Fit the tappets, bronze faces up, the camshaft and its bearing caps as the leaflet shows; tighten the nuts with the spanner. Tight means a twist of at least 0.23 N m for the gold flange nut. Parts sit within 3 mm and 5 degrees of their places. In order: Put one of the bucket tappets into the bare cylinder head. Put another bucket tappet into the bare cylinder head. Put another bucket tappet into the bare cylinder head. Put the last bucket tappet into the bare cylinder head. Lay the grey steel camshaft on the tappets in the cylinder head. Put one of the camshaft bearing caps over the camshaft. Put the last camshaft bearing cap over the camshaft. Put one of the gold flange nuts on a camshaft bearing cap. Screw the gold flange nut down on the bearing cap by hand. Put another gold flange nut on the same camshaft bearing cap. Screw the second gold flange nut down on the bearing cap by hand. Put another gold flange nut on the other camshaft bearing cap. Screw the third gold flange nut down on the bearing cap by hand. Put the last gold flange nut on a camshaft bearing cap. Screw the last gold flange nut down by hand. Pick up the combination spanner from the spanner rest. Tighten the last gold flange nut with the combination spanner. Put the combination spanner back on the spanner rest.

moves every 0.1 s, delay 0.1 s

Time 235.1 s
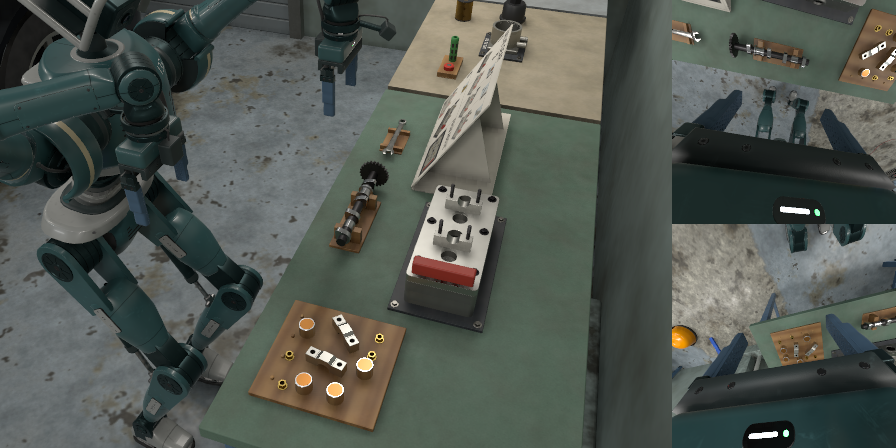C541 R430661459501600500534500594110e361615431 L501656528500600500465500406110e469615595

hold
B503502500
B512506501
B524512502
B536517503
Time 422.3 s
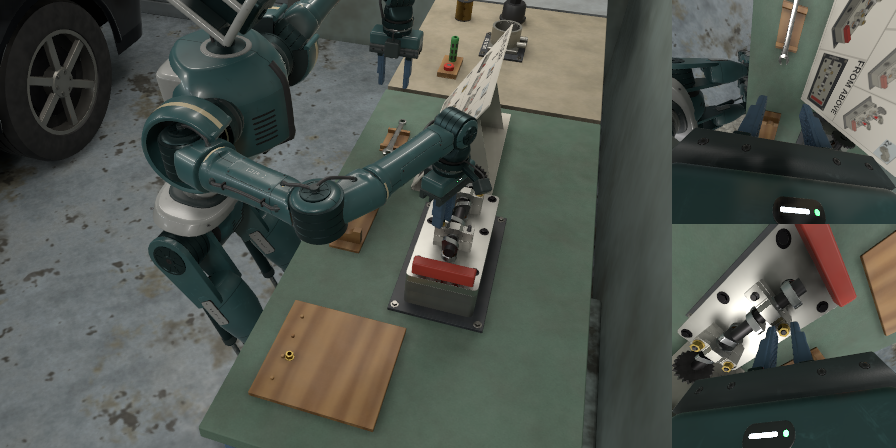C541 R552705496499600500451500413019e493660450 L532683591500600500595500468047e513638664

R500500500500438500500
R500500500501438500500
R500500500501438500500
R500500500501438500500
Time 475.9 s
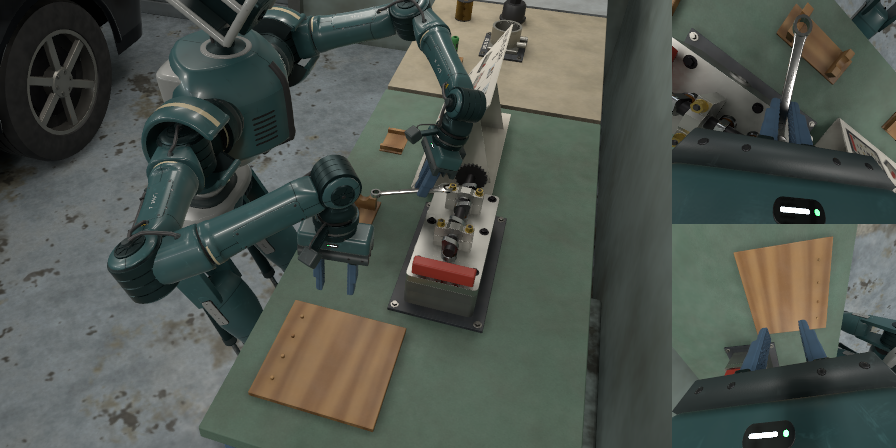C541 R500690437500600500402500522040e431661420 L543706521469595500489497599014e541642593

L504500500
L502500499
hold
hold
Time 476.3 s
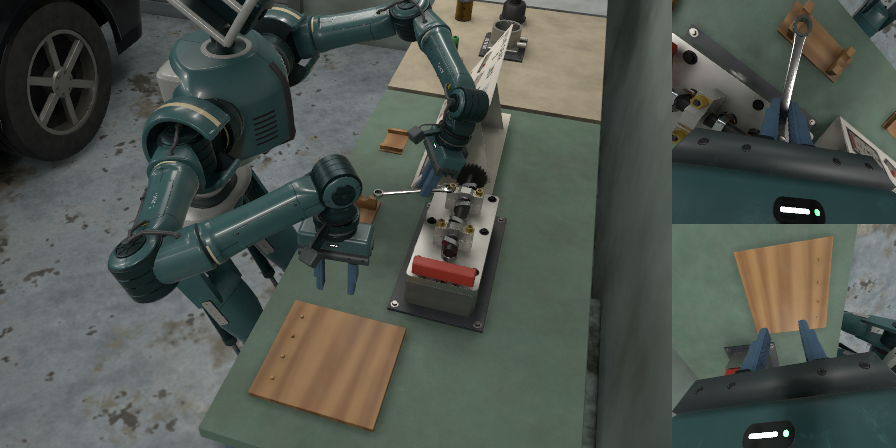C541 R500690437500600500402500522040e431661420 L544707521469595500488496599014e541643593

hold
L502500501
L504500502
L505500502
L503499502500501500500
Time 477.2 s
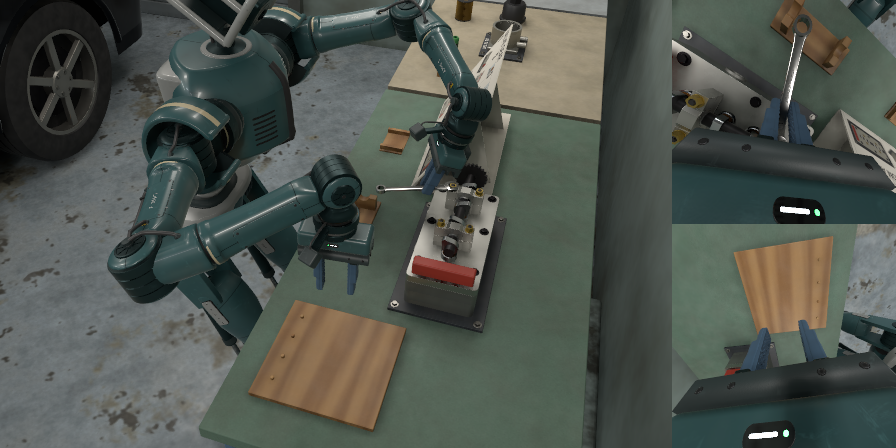C541 R500690437500600500402500522040e431661420 L546706523469595503501497600014e541643593

L500500508500516500500
L501500508500515500500
L501500507500514500500
L501500506500512500500
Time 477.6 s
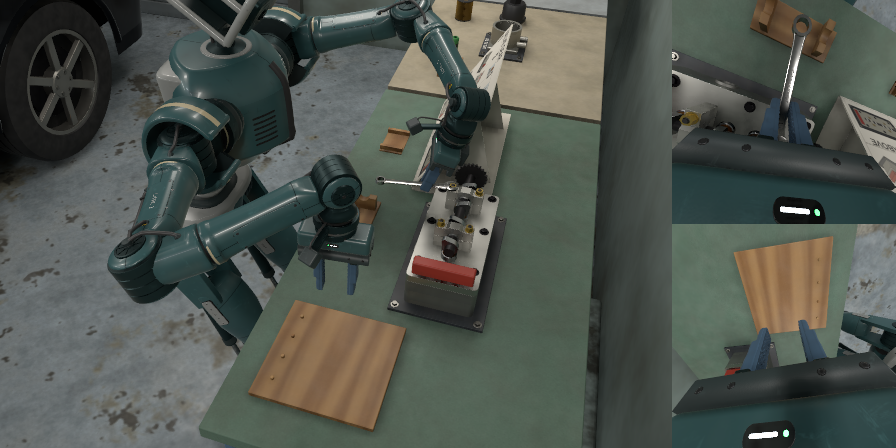C541 R500690437500600500402500522040e431661420 L546706527471595510523497597014e541644593

L501500504500509500500
L501500503500507500500
hold
hold
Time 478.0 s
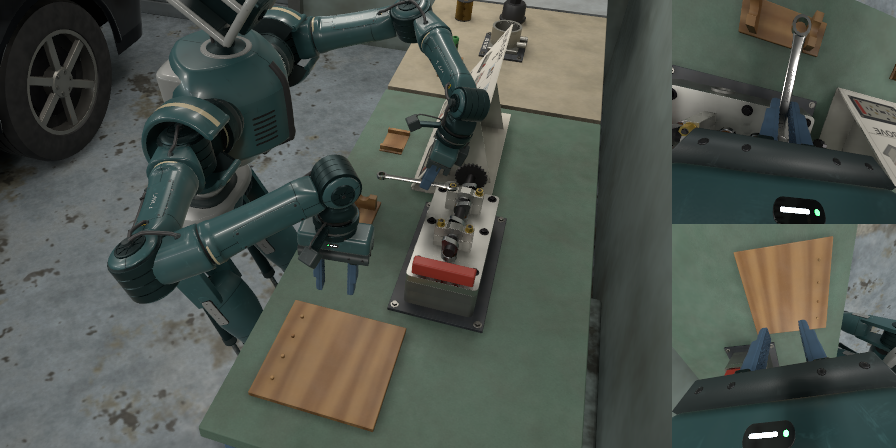C541 R500690437500600500402500522040e431661420 L546706528472595511530497595014e541644593

L500500501
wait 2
L497500499501497500500
L494499497501494500500
L488496497
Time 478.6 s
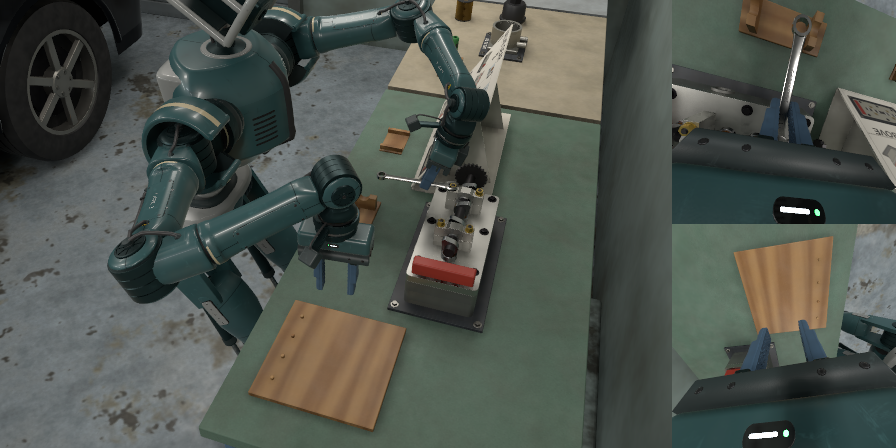C541 R500690437500600500402500522040e431661420 L545706527471595511526497597014e541644593

L486492496500497501500
L486486488499496501500
L487483475499493500500e493490482
L486488457500488500500e489494465
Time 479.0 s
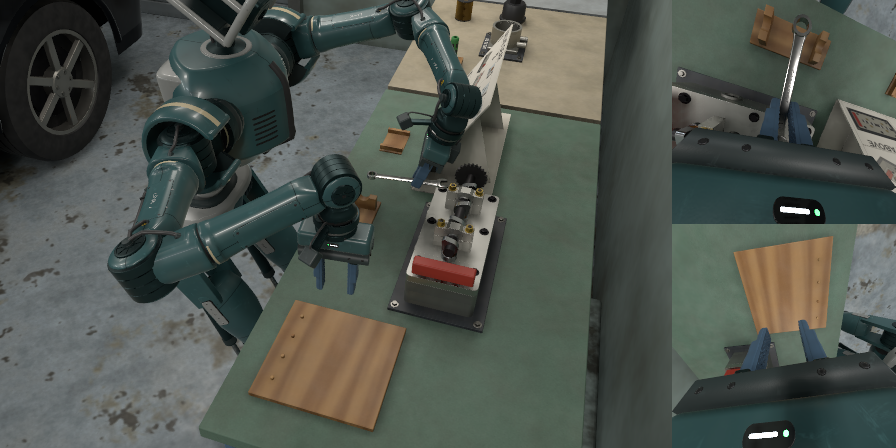C541 R500690437500600500402500522040e431661420 L539701520470595508517497598014e540641590

L485495444500484500500
L485500440500483500500
L486501443500484500500
L490506457499487500500
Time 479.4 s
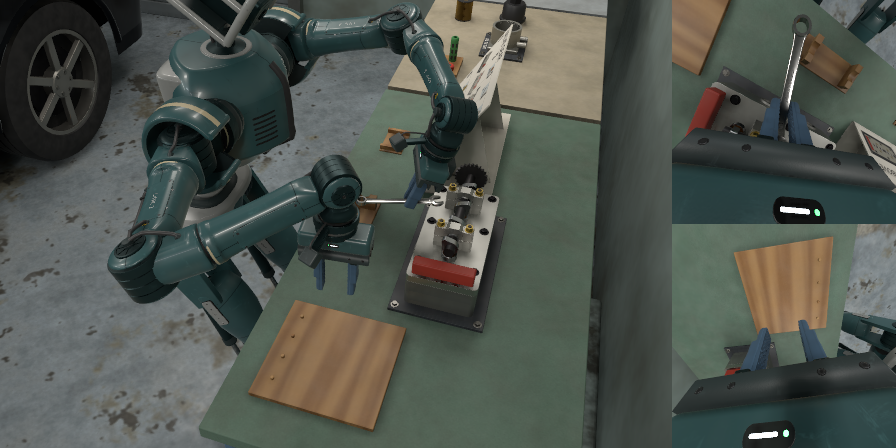C541 R500690437500600500402500522040e431661420 L533700499469595503497496600014e533643570

L494511473499491500500
L500514488499495499500
L501514496500498500500
L501509500500499500500
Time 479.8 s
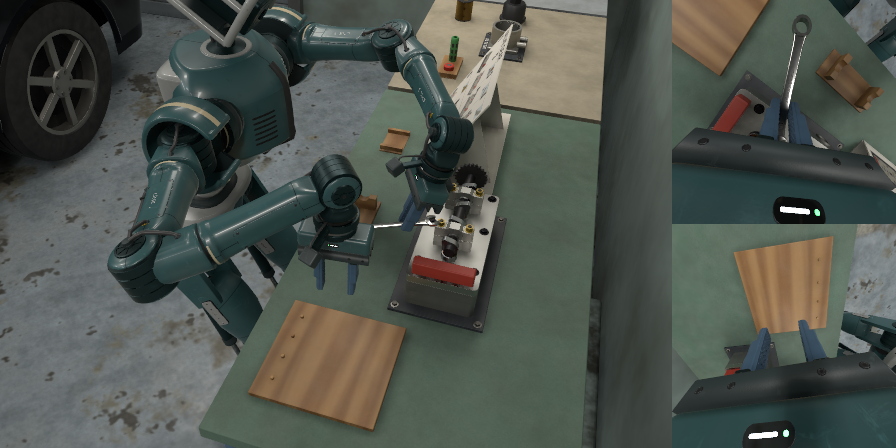C541 R500690437500600500402500522040e431661420 L532705491469595499488497599014e531647564

hold
hold
L500500500
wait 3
L501500502
L502500503
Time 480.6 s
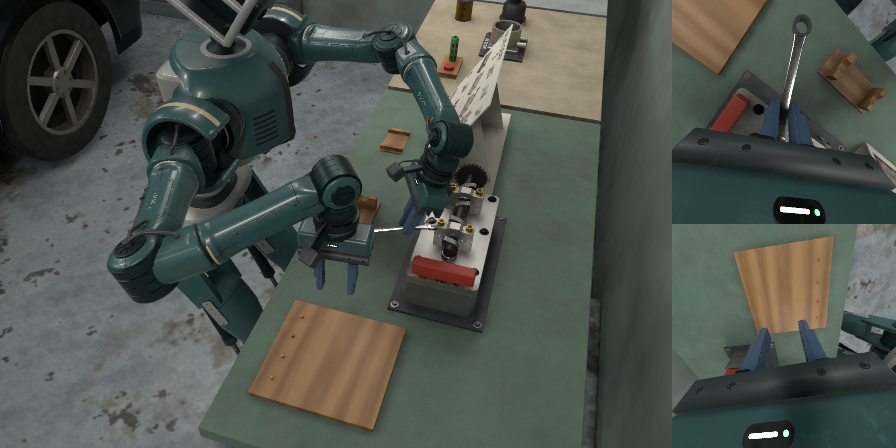C541 R500690437500600500402500522040e431661420 L532706491469595499488497599014e531647565

L504500503
L504500502
L503500501
L503500500
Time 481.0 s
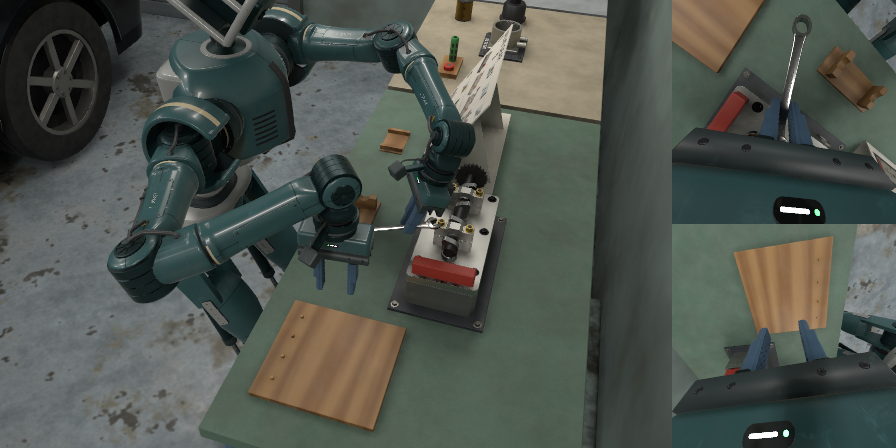C541 R500690437500600500402500522040e431661420 L533706492469595499488497599014e531647565

L504500500
L504500500
hold
hold
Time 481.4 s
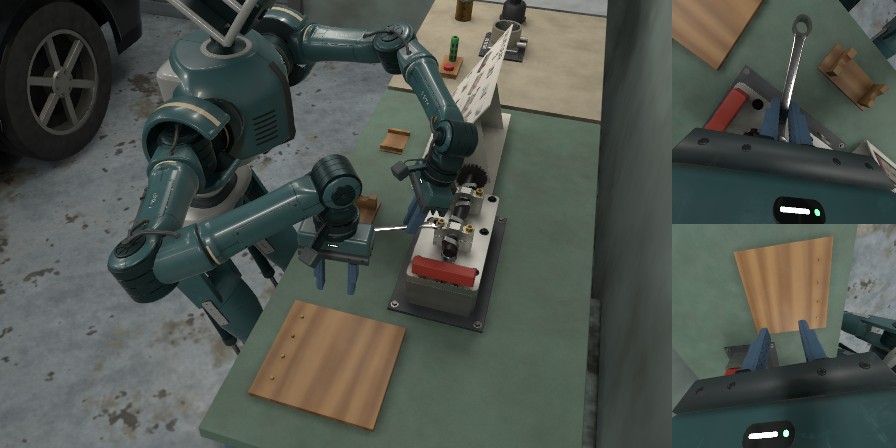C541 R500690437500600500402500522040e431661420 L535707492469595499487497599014e531648565

hold
L503500500
L504500502500500500500
L505500502
L503499502500501500500
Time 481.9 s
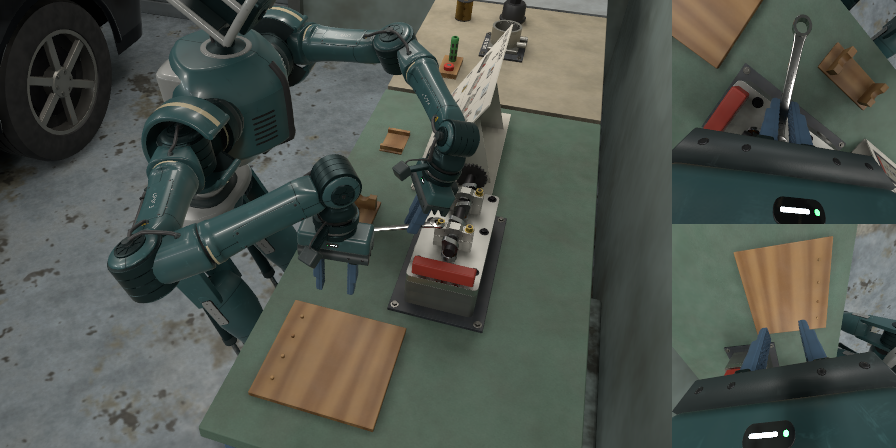C541 R500690437500600500402500522040e431661420 L536707493469595499487497599014e531648565

L501499503500505500500
L500500505500510500500
L500500507500514500500
L500500508500516500500
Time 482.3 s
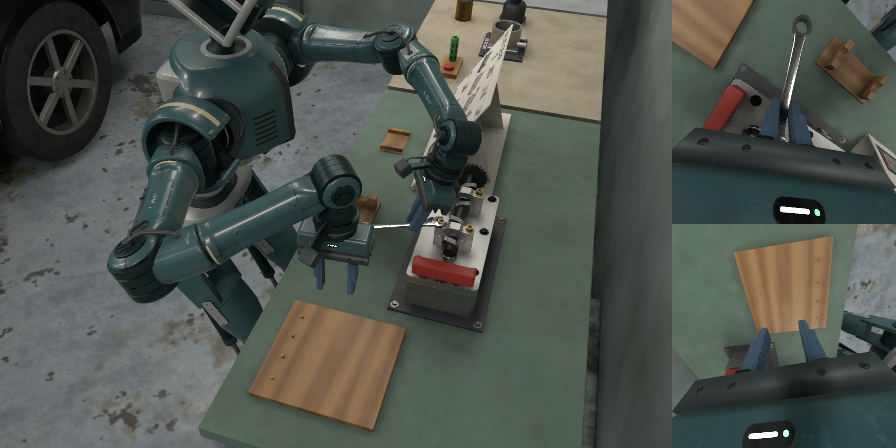C541 R500690437500600500402500522040e431661420 L536706494469595502496497600014e531648565

L500500508500516500500
L501500508500515500500
L501500507500513500500
L501500506501511500500
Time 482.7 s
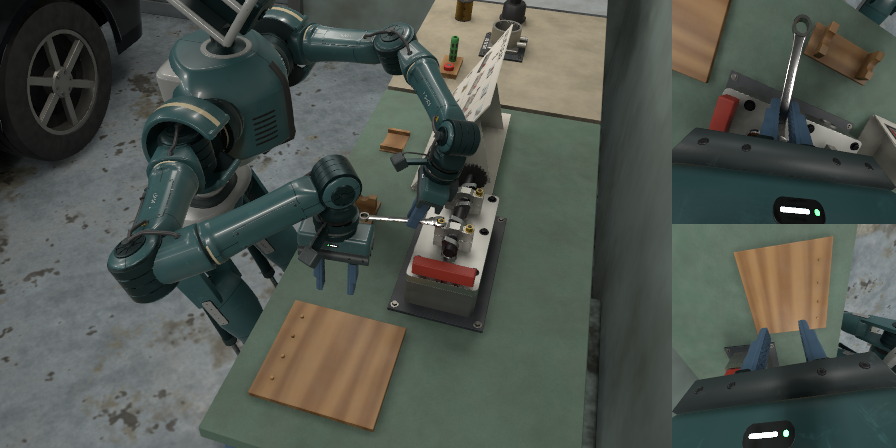C541 R500690437500600500402500522040e431661420 L536706497470595508518497598014e531648565

L501500504501509500500
L501500503500507500500
hold
hold
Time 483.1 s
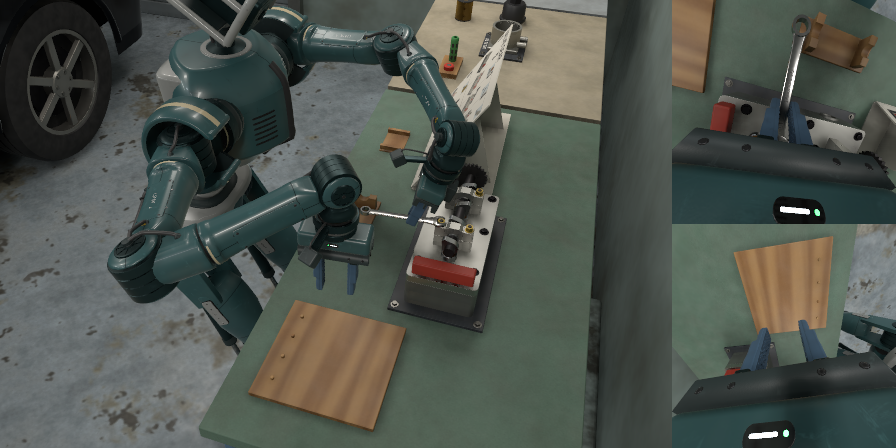C541 R500690437500600500402500522040e431661420 L536706499471595511528497596014e531648565

L500500501
hold
hold
L497500499501497500500
L494499497501494500500
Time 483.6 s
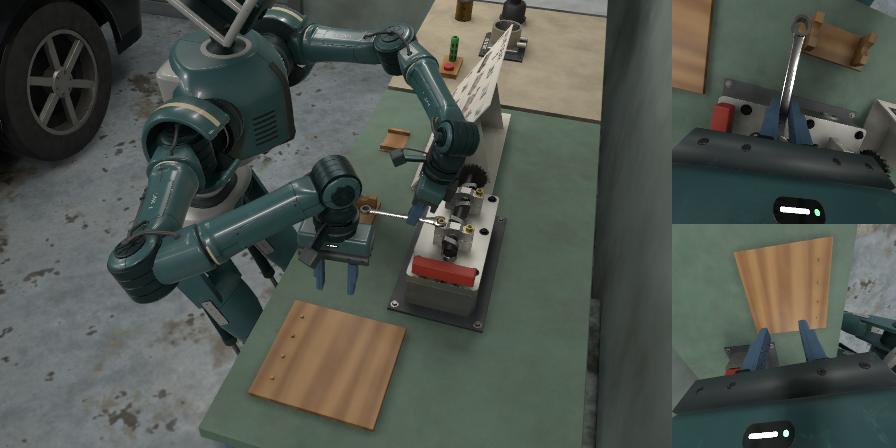C541 R500690437500600500402500522040e431661420 L536707499471595511525497597014e531648565

L488495497500495500500
L487491498499499500500
L494486501500506500500
L504484504500515501500
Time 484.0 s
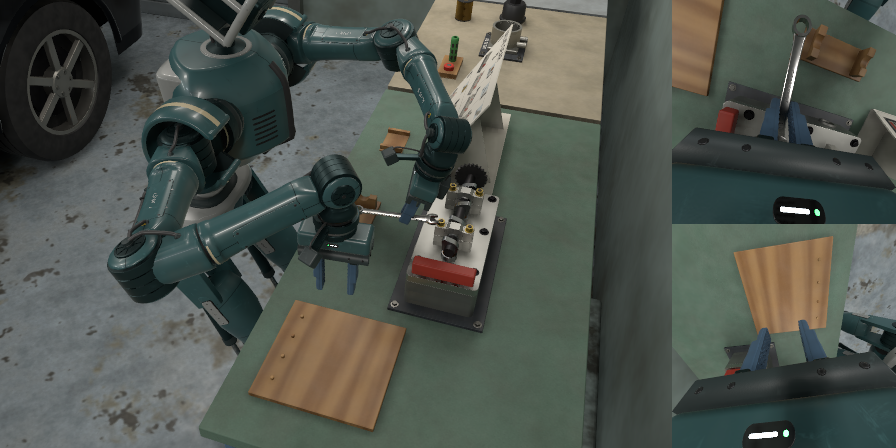C541 R500690437500600500402500522040e431661420 L532703498472595511526497597014e531646566

L516489507500528501500
L526496511500539500500
L531500512500546500500
L534500512500549500500
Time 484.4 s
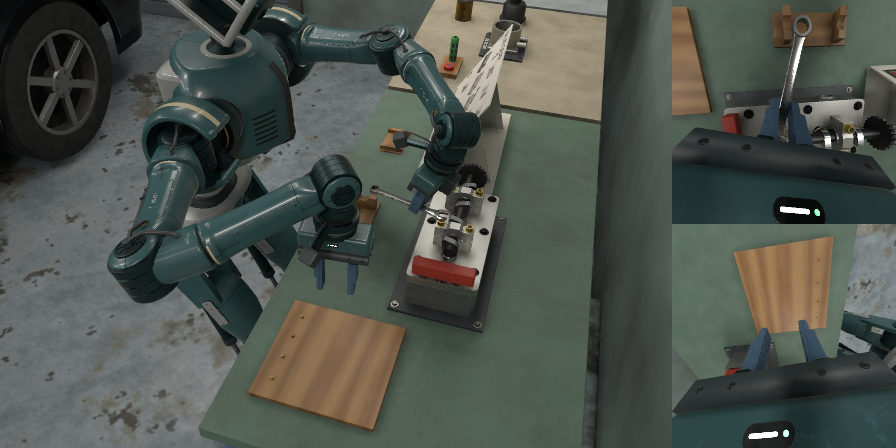C541 R500690437500600500402500522040e431661420 L542700502480595523570497572014e528647561

L534500511501550500500
L534499508500550500500
L534499505500550500500
L534500502500550500500
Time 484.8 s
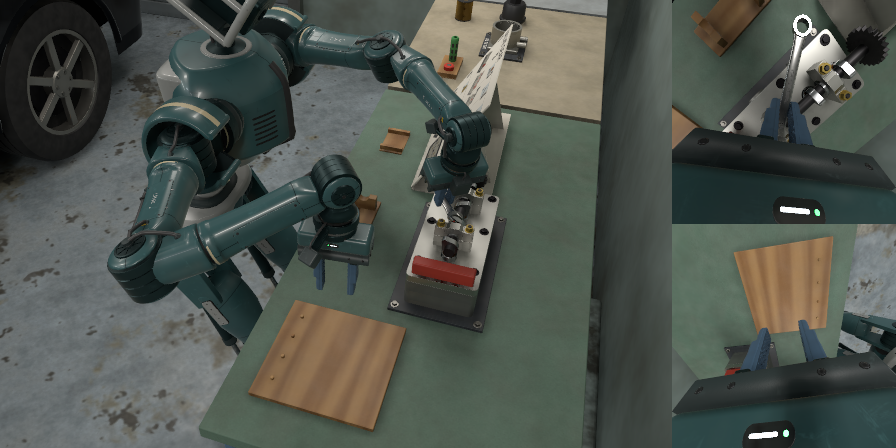C541 R500690437500600500402500522040e431661420 L556700506500595531600497508014e526648558

L533500497500549500500
L533500493500549500500
L533500488500550500500
L532500485500550500500
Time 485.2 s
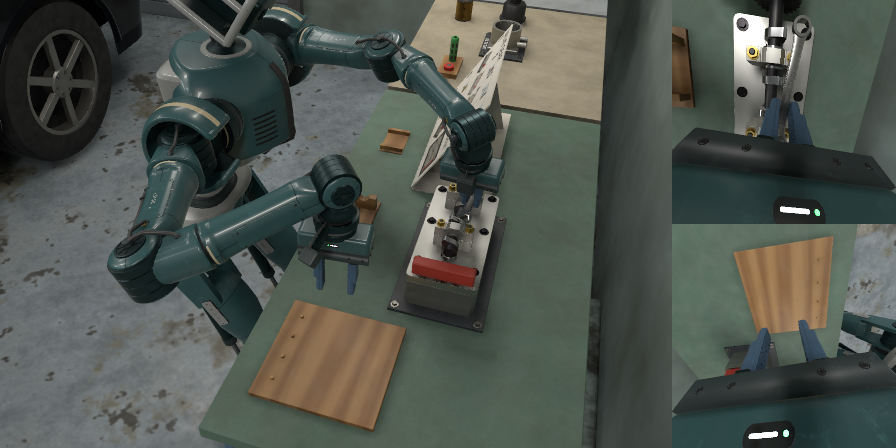C541 R500690437500600500402500522040e431661420 L570700503520595523581497441014e527649558

L530500482500550500500
L528500481499548499500
L523505482499543499500
L517510486500535500500
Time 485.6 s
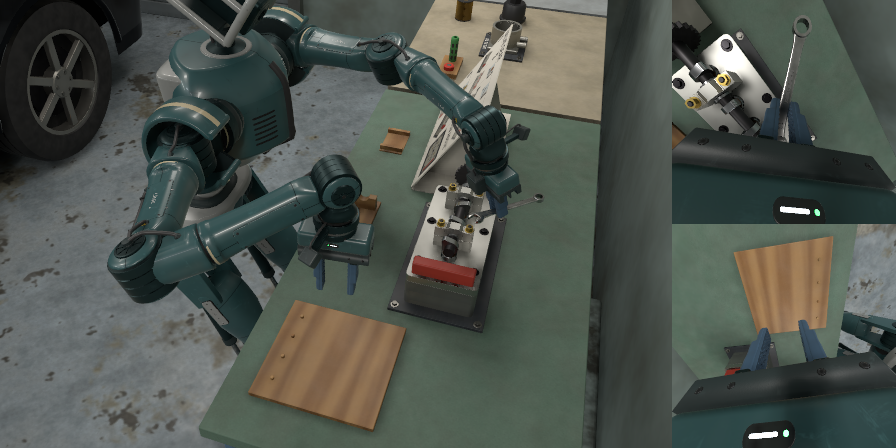C541 R500690437500600500402500522040e431661420 L582702495531595503520497402014e528651559

L508514492500523500500
L501514496500513500500
L499509499
L499503500500501500500
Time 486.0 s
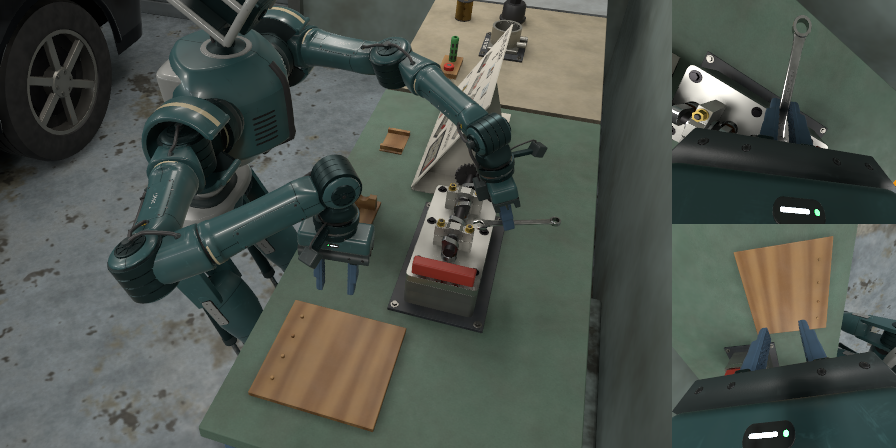C541 R500690437500600500402500522040e431661420 L583706493531595498503497400014e529654560

hold
hold
hold
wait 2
L499500498500501500500
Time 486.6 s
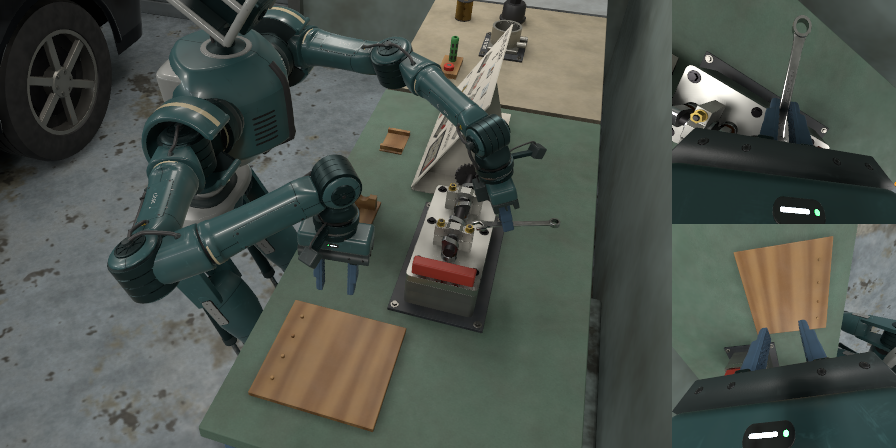C541 R500690437500600500402500522040e431661420 L583706494531595498503497400014e530653561

L498500497
L496501497
L496500499
hold
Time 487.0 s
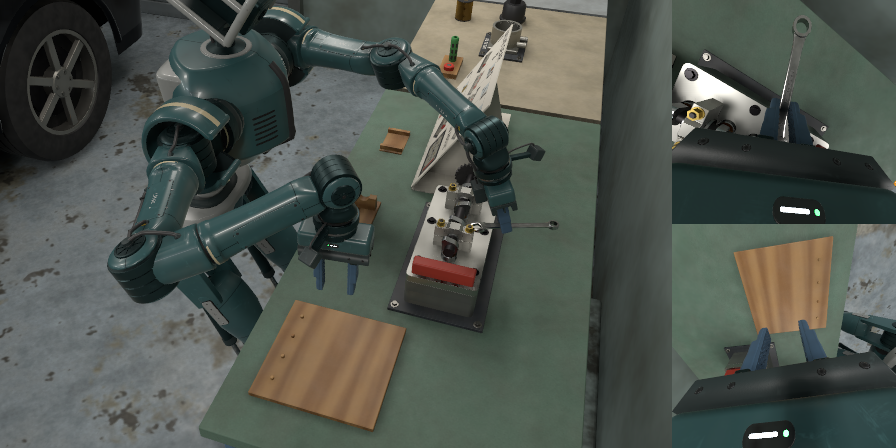C541 R500690437500600500402500522040e431661420 L582707493531595498502497400014e529653561

L497499500
L497500500
L496500500
hold
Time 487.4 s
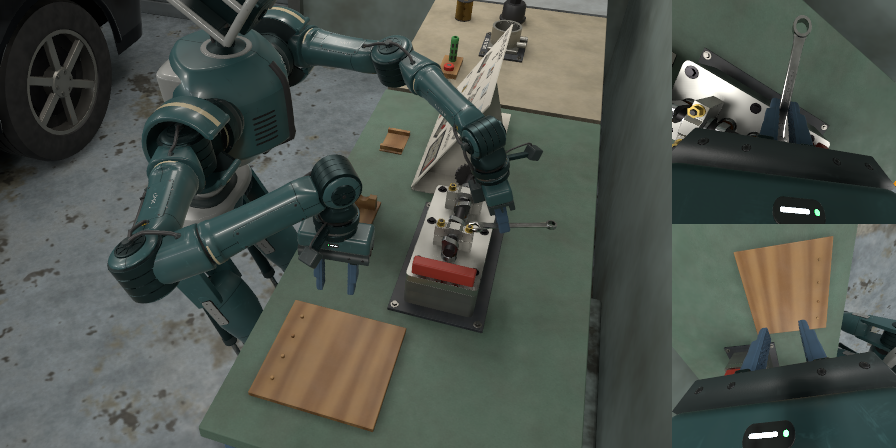C541 R500690437500600500402500522040e431661420 L581706493531595498502497400014e530653561

L499500501500500501500
hold
hold
L498499500
